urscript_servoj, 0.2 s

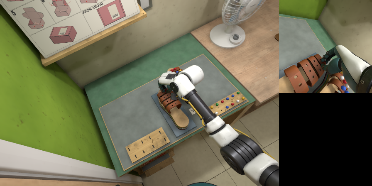R joints 49 4 57 18 -68 -22, 686 -232 115, 6 2 -100, 95 32 6, 5, tips 16 36 124, 24 55 126, 6 56 126, -10 43 57, -21 41 52. Torso joints 451. Base. Camera 338 22 896, 47 -16 -87, -58 -79 -17
servoj([0.8499, 0.0776, 0.9932, 0.3097, -1.1833, -0.3869])
rq_move(242)
set_thumb([0.016, 0.036, 0.124])
set_index([0.024, 0.055, 0.126])
set_middle([0.006, 0.056, 0.126])
set_ring([-0.010, 0.043, 0.057])
set_little([-0.021, 0.041, 0.052])
set_torso([0.451])
set_base([0.000, 0.000, 0.0000])

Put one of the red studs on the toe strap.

servoj([0.8519, 0.0763, 0.9893, 0.3088, -1.1819, -0.3868])
rq_move(237)
set_thumb([0.016, 0.034, 0.124])
set_index([0.024, 0.058, 0.126])
set_middle([0.006, 0.058, 0.126])
set_base([0.000, 0.000, -0.0004])
